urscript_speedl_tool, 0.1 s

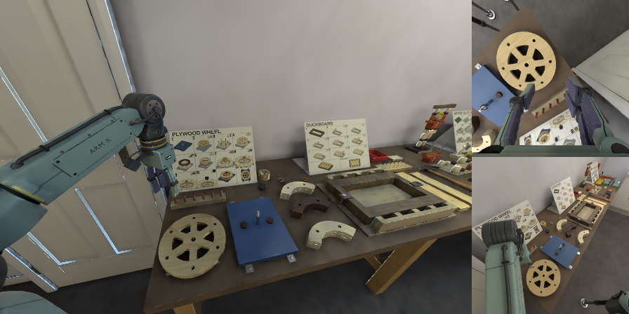R -218 329 384, 0 100 -1, -90 0 44, 56. Base. Camera 534, 0 49 87, 100 0 0

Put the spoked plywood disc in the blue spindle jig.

speedl(in_tool([-0.044, -0.008, 0.234, -0.02, -0.01, 0.78]), a=5)
rq_move(139)
set_base([0.000, 0.000, 0.00])
